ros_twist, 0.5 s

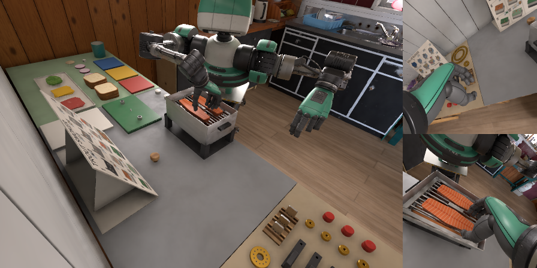R 447 55 191, 1 -12 -99, -90 43 -6, 46, tips 15 16 124, 21 78 125, 4 77 125, -12 78 121, -28 79 109. L 485 397 232, -1 0 -100, -96 27 1, 24, tips 15 -28 124, 23 -66 125, 6 -67 126, -10 -40 66, -22 -39 60. Base. Camera 1095 291 638, -72 -25 -65, -39 92 7

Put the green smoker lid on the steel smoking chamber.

right_twist: {linear: {x: 0.001, y: 0.000, z: 0.020}, angular: {x: 0.00, y: 0.00, z: 0.00}}
right_gripper: {position: 0.047}
right_thumb: {thumb_x: 0.000, thumb_y: 0.000, thumb_z: 0.000}
right_index: {index_x: 0.000, index_y: 0.000, index_z: 0.000}
right_middle: {middle_x: 0.000, middle_y: 0.000, middle_z: 0.000}
right_ring: {ring_x: 0.000, ring_y: 0.000, ring_z: 0.000}
right_little: {little_x: 0.000, little_y: 0.000, little_z: 0.000}
left_twist: {linear: {x: 0.000, y: 0.000, z: 0.000}, angular: {x: 0.00, y: 0.00, z: 0.00}}
left_gripper: {position: 0.024}
left_thumb: {thumb_x: 0.000, thumb_y: 0.000, thumb_z: 0.000}
left_index: {index_x: 0.000, index_y: 0.000, index_z: 0.000}
left_middle: {middle_x: 0.000, middle_y: 0.000, middle_z: 0.000}
left_ring: {ring_x: 0.000, ring_y: 0.000, ring_z: 0.000}
left_little: {little_x: 0.000, little_y: 0.000, little_z: 0.000}
cmd_vel: {linear: {x: 0.000, y: 0.000}, angular: {z: 0.000}}
